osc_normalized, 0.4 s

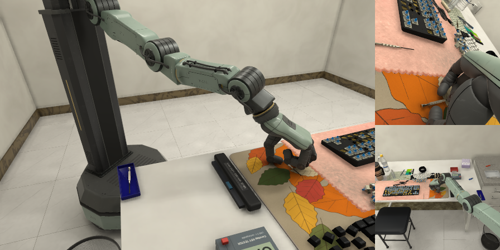R 901 -193 1, 3 -4 -100, 99 15 3, 11, tips 22 35 129, 23 77 130, 8 53 89, -13 48 79. Camera 935 -766 432, -45 74 -49, 86 50 -4

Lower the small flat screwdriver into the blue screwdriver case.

[0.000, 0.000, 0.000, 0.000, 0.000, 0.000, 0.93, 0.000, 0.032, -0.001, 0.009, -0.037, 0.001, 0.000, 0.000, 0.000, 0.000, 0.000, 0.000]
